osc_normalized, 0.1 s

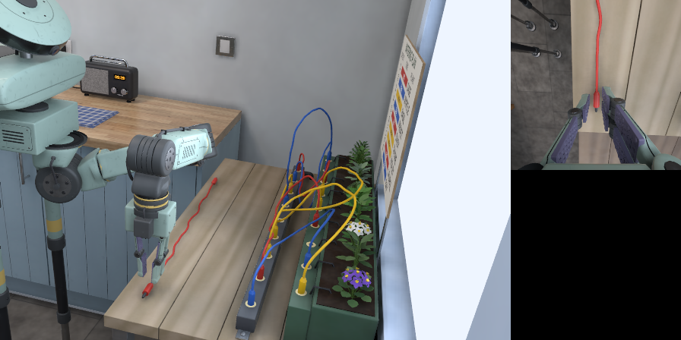R 570 -284 47, 0 0 -100, 100 -1 0, 20. Base. Camera 849 -1045 628, -11 91 -40, 98 16 10

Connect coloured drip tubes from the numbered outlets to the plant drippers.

[0.003, -0.001, -0.033, 0.000, 0.000, -0.007, 0.71, 0.000, 0.000, 0.000]
